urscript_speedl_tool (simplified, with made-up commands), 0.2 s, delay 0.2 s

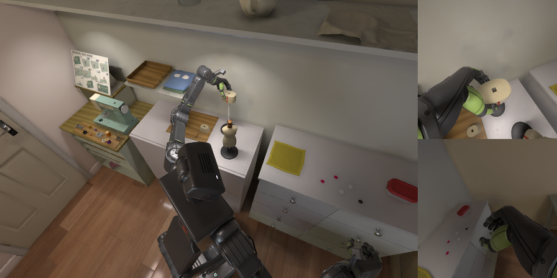R 473 809 117, 33 58 74, 91 1 -41, 27, tips 15 26 124, 21 68 126, 4 68 125, -12 68 121, -28 71 110. L 54 806 956, 34 89 -31, -45 -14 -88, 52, tips 15 -13 124, 24 -80 126, 6 -80 125, -10 -43 56, -22 -42 51. Base. Camera 1147, -6 80 60, 100 7 0

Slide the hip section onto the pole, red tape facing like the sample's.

right: speedl(in_tool([0.000, 0.000, 0.000, 0.00, 0.00, 0.00]), a=5)
right: rq_move(183)
right: set_thumb([0.000, 0.000, 0.000])
right: set_index([0.000, 0.000, 0.000])
right: set_middle([0.000, 0.000, 0.000])
right: set_ring([0.000, 0.000, 0.000])
right: set_little([0.000, 0.000, 0.000])
left: speedl(in_tool([-0.007, -0.004, 0.018, 0.00, 0.00, 0.00]), a=5)
left: rq_move(156)
left: set_thumb([0.000, 0.000, 0.000])
left: set_index([0.000, 0.000, 0.000])
left: set_middle([0.000, 0.000, 0.000])
left: set_ring([0.000, 0.000, 0.000])
left: set_little([0.000, 0.000, 0.000])
set_base([0.000, 0.000, 0.00])
